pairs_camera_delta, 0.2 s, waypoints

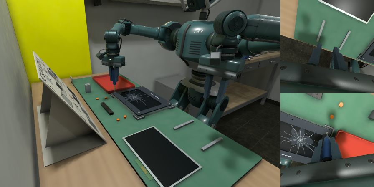R -136 -77 847, -2 91 41, -92 -18 35, 17. L 226 9 503, -2 91 41, -65 -32 69, 30. Base. Camera 392, 2 -91 -41

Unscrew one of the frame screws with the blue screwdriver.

R: position x=+0 y=-2 z=-1 rotation rx=+0.0 ry=+0.6 rz=+0.3 grip=-17 | L: position x=-1 y=+0 z=+0 rotation rx=+0.0 ry=+0.0 rz=+0.0
